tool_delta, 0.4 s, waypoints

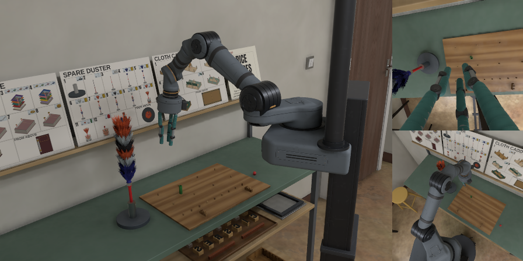R -151 603 1527, -14 99 3, 23 0 97, 32. Base. Camera 888, -1 35 94, 100 4 0

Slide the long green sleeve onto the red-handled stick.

R438541613507500507500 B500500500
